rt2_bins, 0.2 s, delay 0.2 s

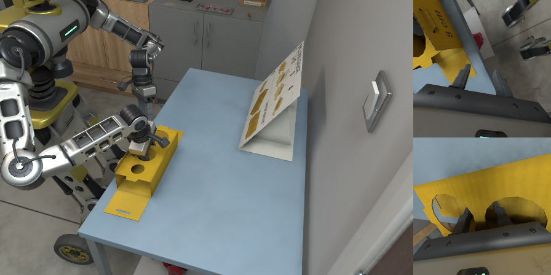R 388 -160 823, 6 34 -94, -8 -94 -34, 48. L 331 1 853, 10 -23 -97, -67 71 -24, 51. Base. Camera 637 -871 1537, -7 76 -65, 99 14 6

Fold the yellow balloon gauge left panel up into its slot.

0 128 128 128 128 128 128 139 151 135 122 143 137 163 138 128 128 128
